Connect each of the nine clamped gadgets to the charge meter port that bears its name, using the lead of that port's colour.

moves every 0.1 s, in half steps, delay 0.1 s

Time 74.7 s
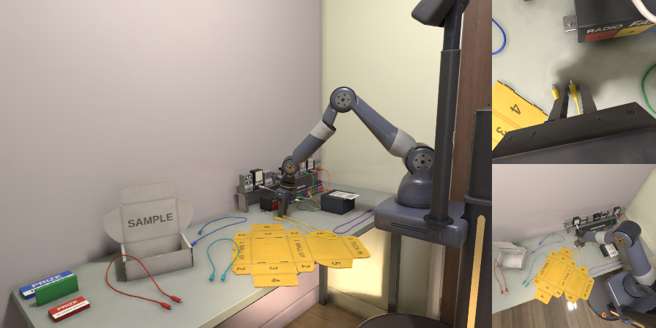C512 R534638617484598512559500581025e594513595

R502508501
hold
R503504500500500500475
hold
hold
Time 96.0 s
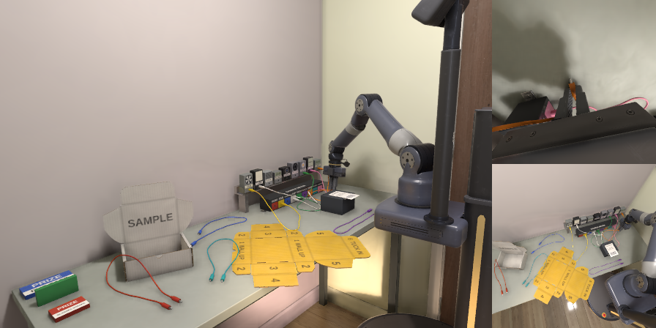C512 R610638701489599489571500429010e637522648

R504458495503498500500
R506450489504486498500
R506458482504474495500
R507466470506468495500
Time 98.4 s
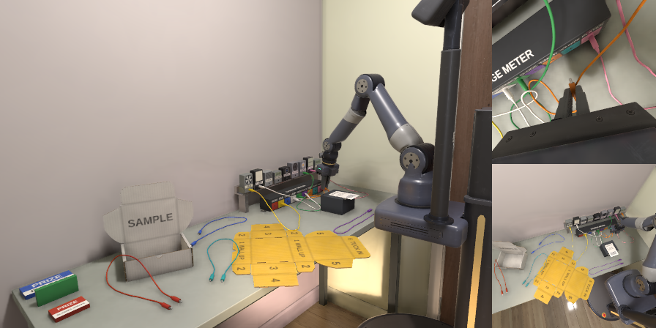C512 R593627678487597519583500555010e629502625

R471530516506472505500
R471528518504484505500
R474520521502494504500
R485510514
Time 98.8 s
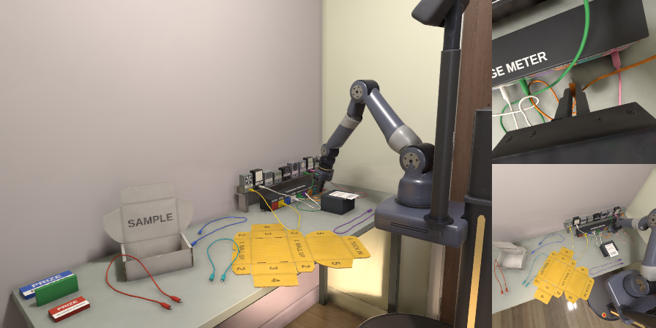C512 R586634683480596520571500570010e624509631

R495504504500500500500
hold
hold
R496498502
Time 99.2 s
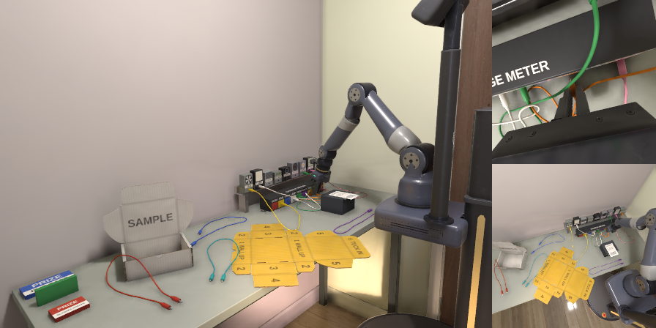C512 R584636684479596520571500571010e624510631

R492498507
R491498508
R492498507
R491498508
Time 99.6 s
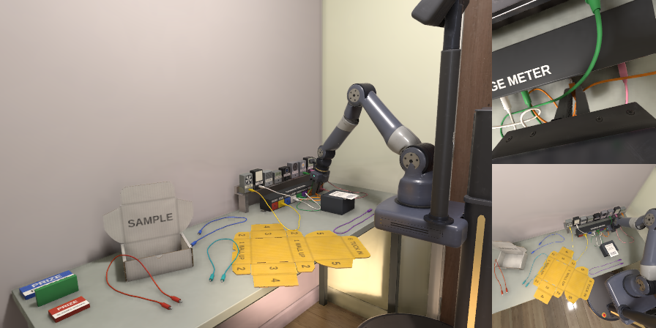C512 R583635685480596520571500571010e623511632

R489498512
R485498516
R482498521
R478498523
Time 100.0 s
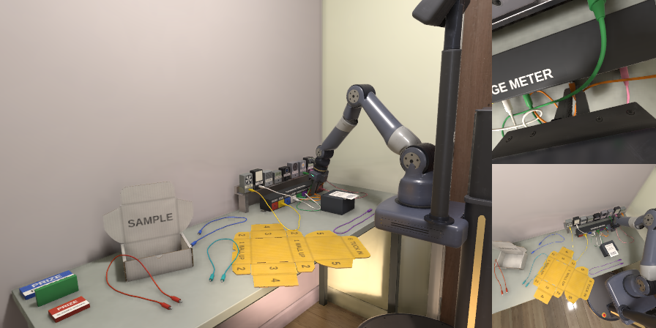C512 R582635686481596519571500571010e622512632

R475498526
hold
R480498523
hold
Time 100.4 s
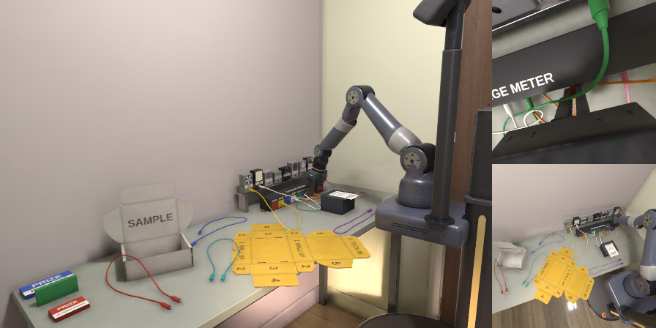C512 R581635686482597517571500571010e622513633

hold
R484500518513500512500
R486502515520500517500
R486502515516500515500
R486502515507500508500
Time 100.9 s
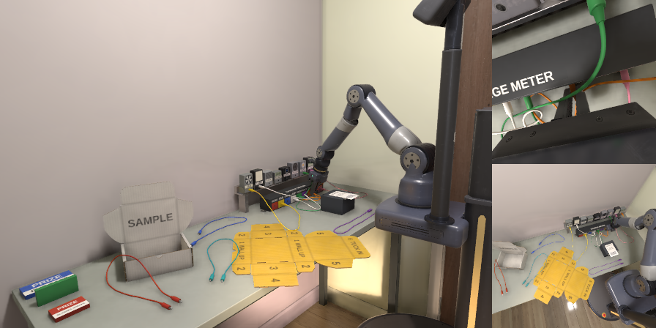C512 R581636686477594523571500571010e622512632

R484500515497500498500
R486498515490500490500
R486498515
R486500515506500505500
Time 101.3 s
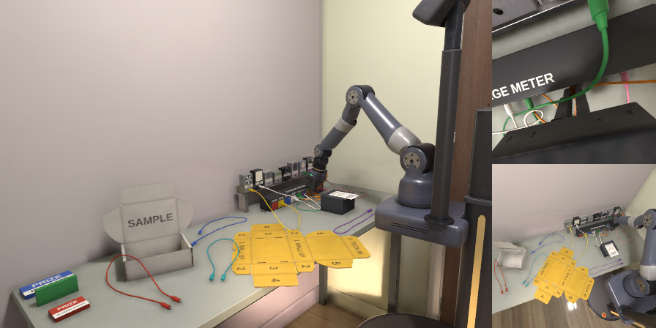C512 R581635687483597517571500571010e622513633

hold
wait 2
R485502516
R484502518
hold
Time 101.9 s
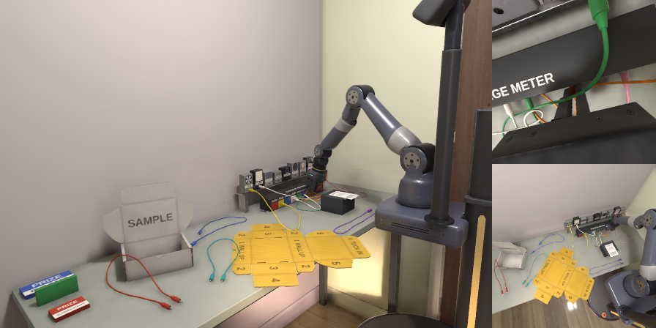C512 R581635687482597518571500571010e621513633

hold
R484500518
R486500515
R495500506
R504500498
R506498495
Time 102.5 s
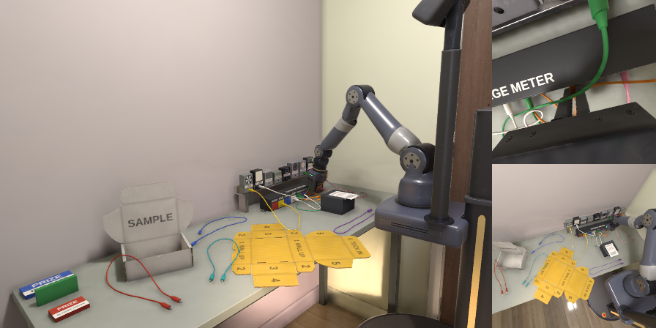C512 R581635687480596520571500571010e622512632

hold
hold
R504498495500500500515
hold
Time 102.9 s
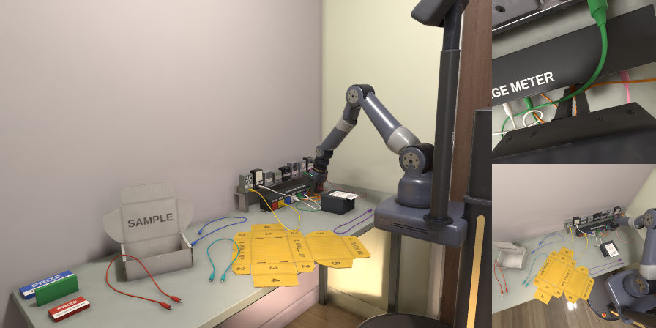C512 R581635686480596521571500571013e622512632

hold
R503498500
R503496500
R503482500
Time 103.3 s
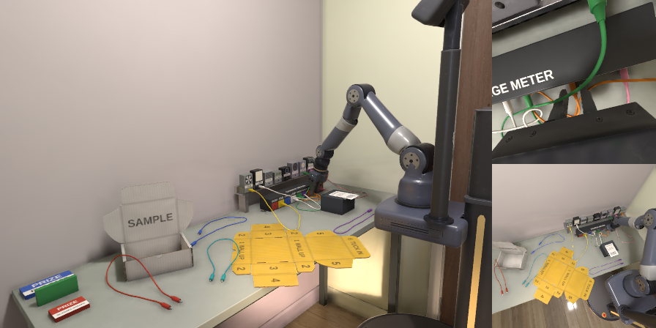C512 R581635686480596521571500571025e622511632

R504464498
R504446495
R504434495
R504442495
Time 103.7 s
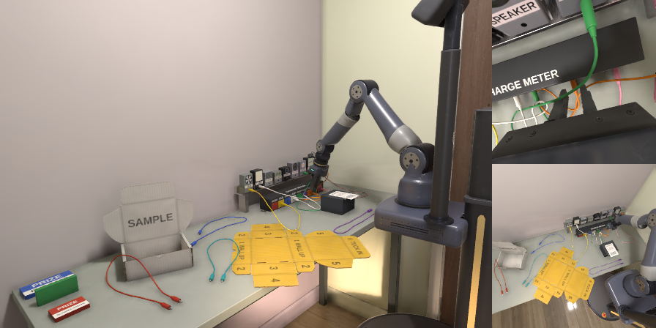C512 R582626686480596521571500571025e625507629

R504456498
R503476500
hold
hold
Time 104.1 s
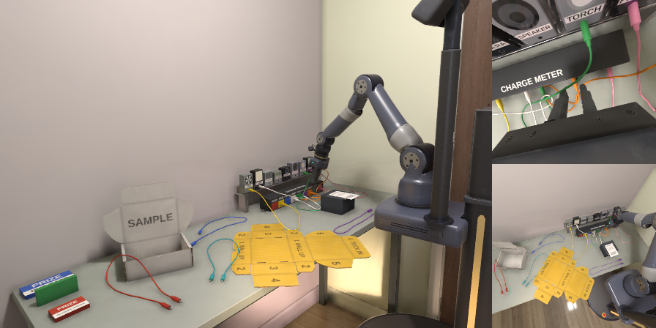C512 R582619685480596521571500571025e628502624

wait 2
R501498498
R501492498e500492500
R501482498e500484500
R501480498e500482500
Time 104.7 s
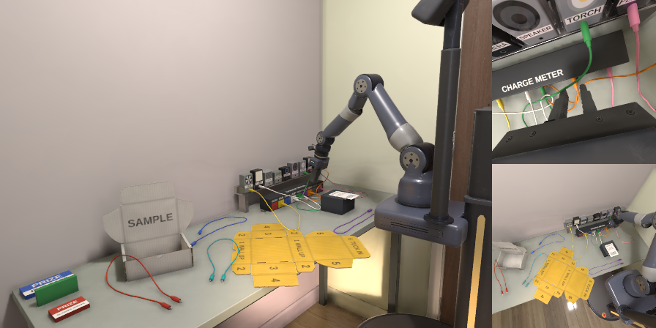C512 R582618685480596521571500571025e628502624

hold
hold
hold
hold
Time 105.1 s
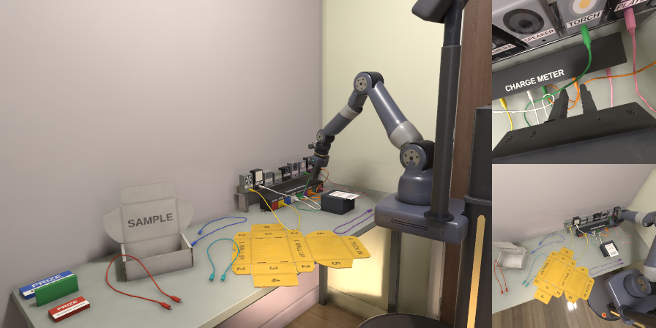C512 R582616685480596521571500571025e628499624

R509478494
R518462489500502500500
R540462483500512500500
R560474480498522499500
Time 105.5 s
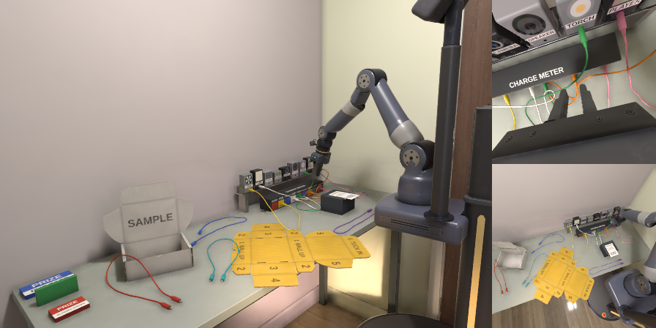C512 R585611684480596521572499570025e630497622

R575482477498530499500
R581490476497534500500
R580496477498536499500
R578498479498536499500
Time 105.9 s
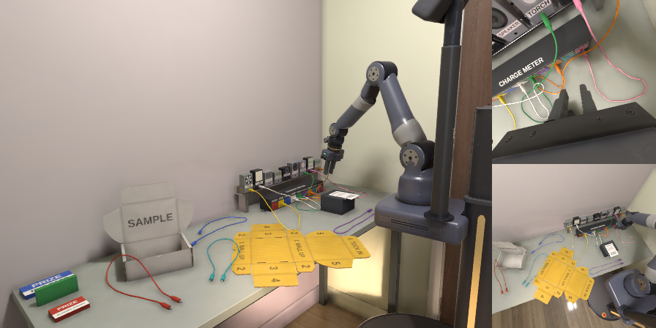C512 R603608678487596524588500548025e639489614

R576500479498536499500
R573500480497536498500
R570500480497536498500
R570500480497536500500
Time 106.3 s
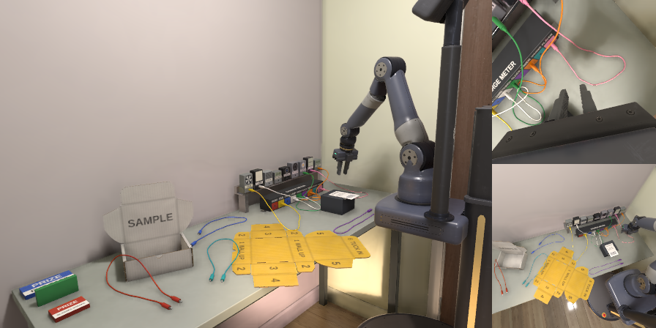C512 R617608674493597525597500526025e644486611

R570498480497536500500
R567498481498536499500
R567500481498538499500
R567500481497536500500
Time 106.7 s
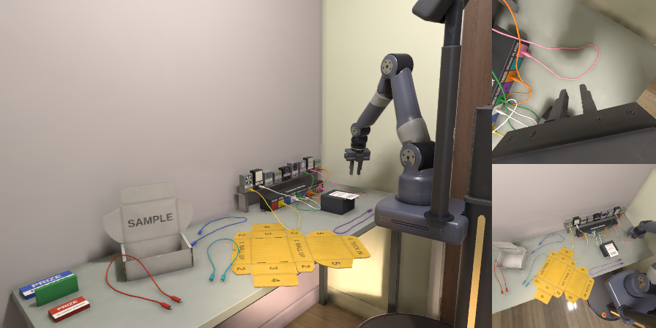C512 R634608669501597525600501495025e650484607

R567500481497536500500
R567500481498536499500
R570500480498536499500
R571500479497536500500
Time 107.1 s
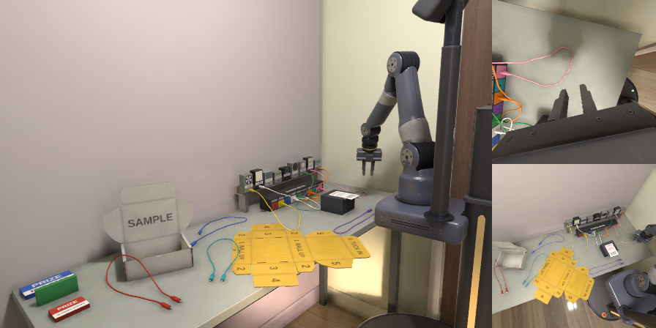C512 R646608666506597522596501472025e654482605

R572500477497536500500
R574500478497536500500
R577502478497536500500
R578506476497536500500
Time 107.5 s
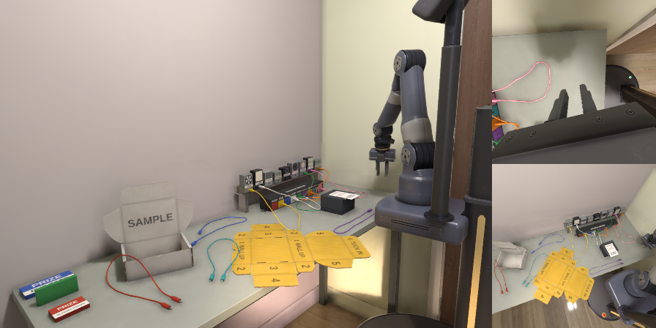C512 R662608661511598518585501447025e659481602

R570514477498530499500
R556522482500524500500
R538526489500516500500
R520526493500508500500
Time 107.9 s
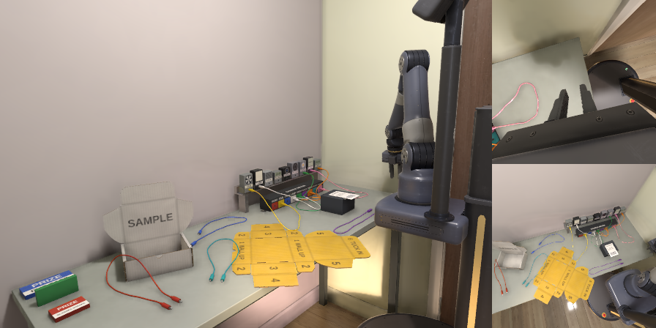C512 R676612657513598515571501430025e664482603

R507516498
hold
R500500500
hold
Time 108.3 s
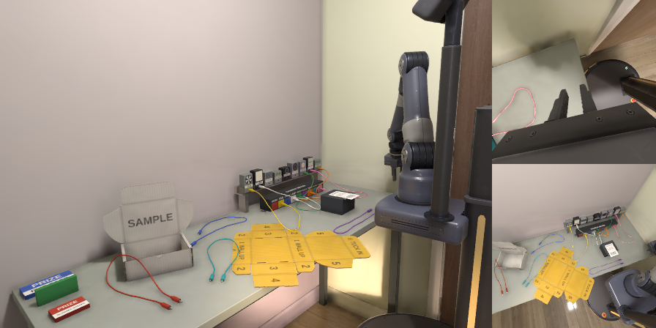C512 R678615656514598515570501429025e665483607

hold
hold
R499500502
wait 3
B500503500
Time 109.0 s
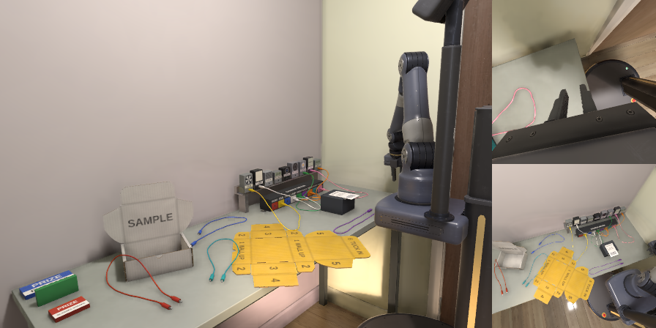C512 R678615656514598514570501429025e665483607

B500513500
B500527499
B500541498
B501551498
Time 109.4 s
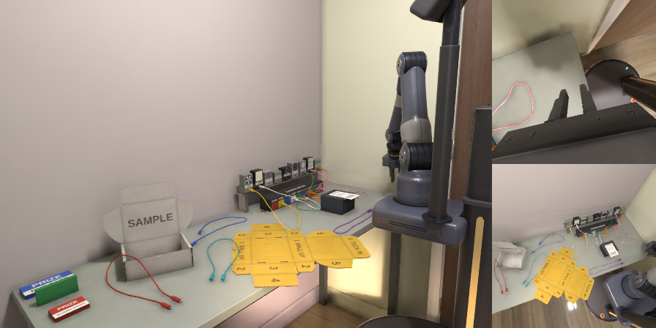C512 R673615651514598514570501428025e661483603

B501558499
B501560499
R500500500500502500500 B501559498
B501556498
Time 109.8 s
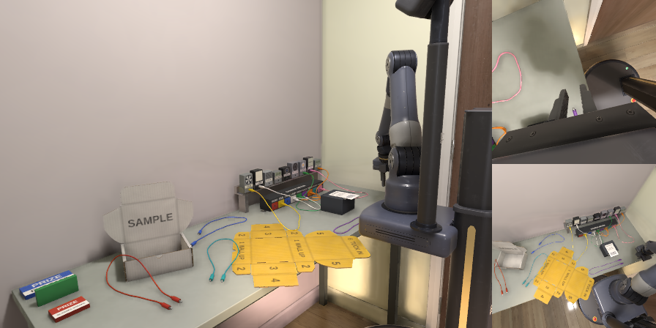C512 R653615631514598514569501428025e640483582

B500549498
B500538499
B500524499
B500510500
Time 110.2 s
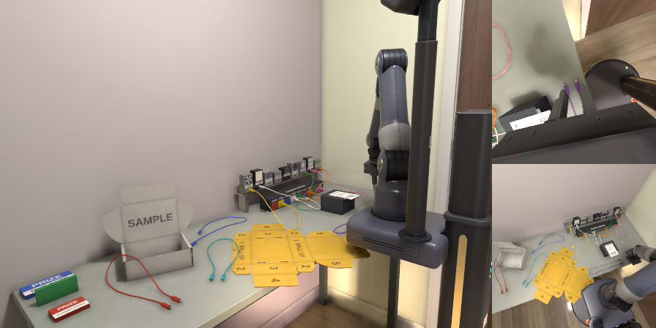C512 R641615618514598514569501427025e628483570

hold
hold
hold
hold
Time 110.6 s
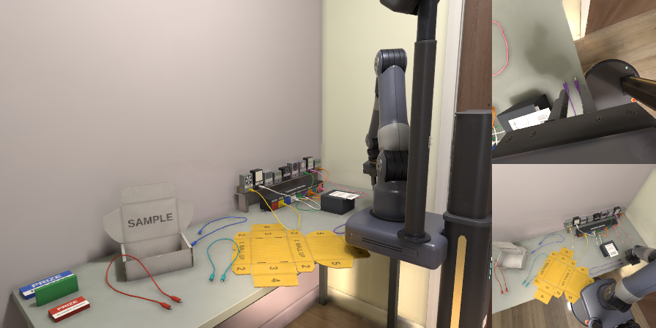C512 R641615619514598514569501427025e628483570

R497516498500500500497
R496536495
R495558494498498499500
R495570494
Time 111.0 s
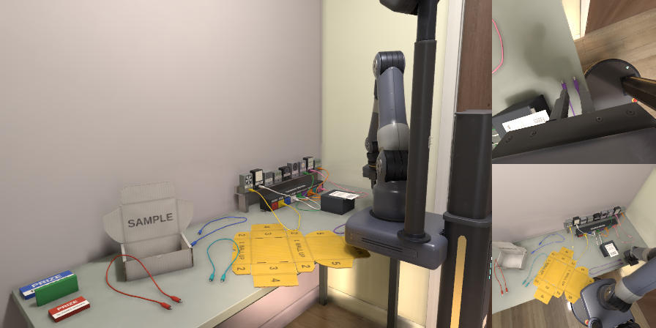C512 R640620618514598514569501427022e628485574

R495570494
R496562495500498500500
R497548498
R498534499
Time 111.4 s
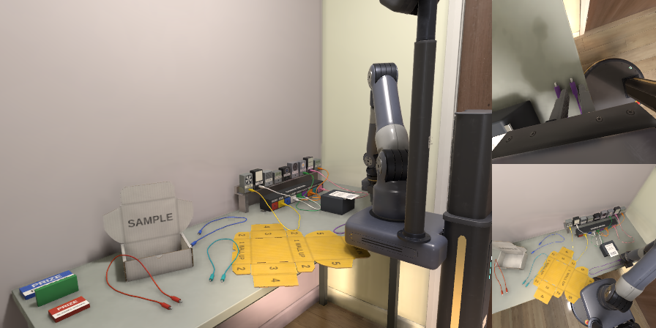C512 R639635617514598513570500428022e629494590

R498524499
R500518500
R500510500
R501504498
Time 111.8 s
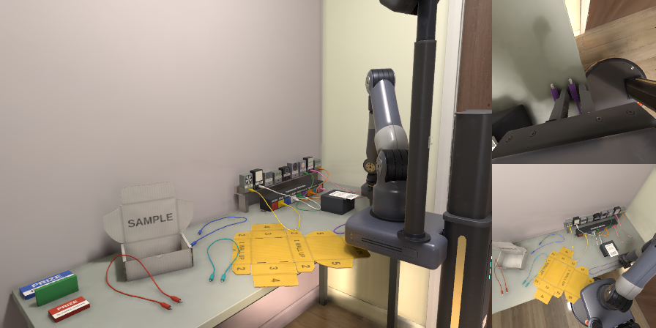C512 R639639617514598514570500429022e629498596

R501504498500500500478
hold
hold
hold
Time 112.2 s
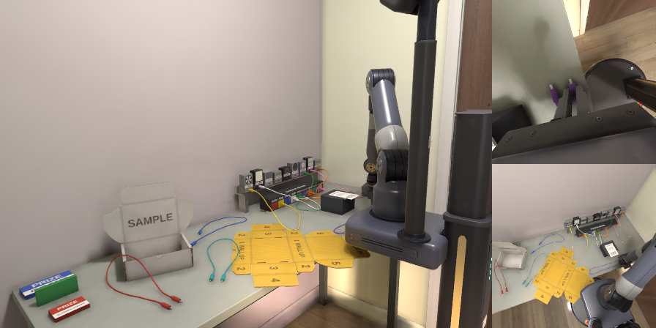C512 R639639616515598514570500429010e629498596

hold
hold
R500482503
R500458503
R496438499501490498500
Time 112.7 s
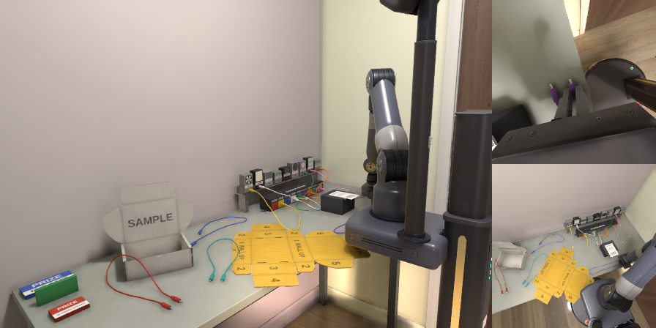C512 R639637617514598514570500429010e629495592

R488426499501478498500
R480418500504470498500
R473418503504466498500
R461432506502464497500
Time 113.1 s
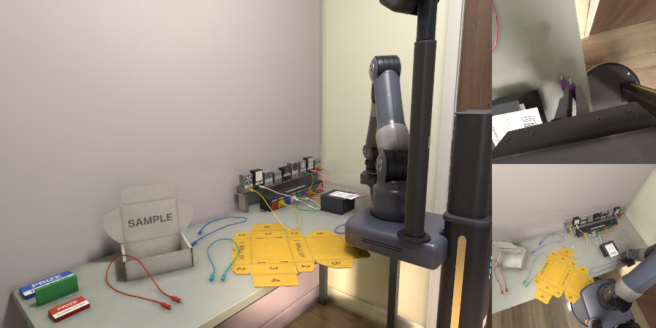C512 R636621617513597518581500441010e626484572

R448444514502462497500
R437458521504462498500
R435470524504464501500
R434480526504464501500
